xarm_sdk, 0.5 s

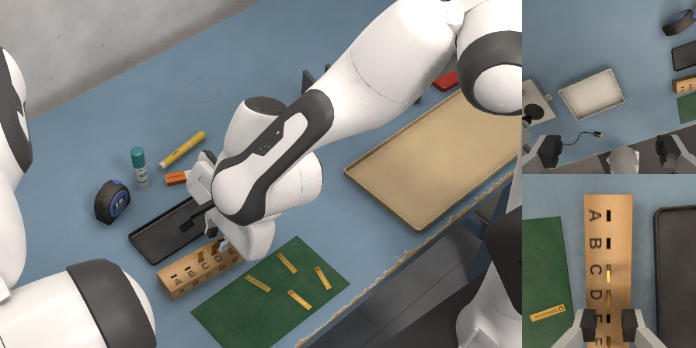R 444 -26 72, 1 35 -94, 100 -1 0, 21. L 593 315 337, 7 -8 -99, -26 -96 6, 80. Camera -223 382 1138, 52 -39 -76, -59 -81 1
right.set_servo_cartesian([443.6, -26.4, 71.8, 179.9, -20.7, 89.4])
right.set_gripper_position(226)
left.set_servo_cartesian([593.2, 315.5, 336.6, 176.8, -5.1, -15.0])
left.set_gripper_position(850)

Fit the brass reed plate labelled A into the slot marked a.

right.set_servo_cartesian([443.8, -19.0, 50.0, 179.8, -20.8, 89.1])
left.set_servo_cartesian([593.0, 315.6, 336.8, 176.8, -5.1, -15.0])
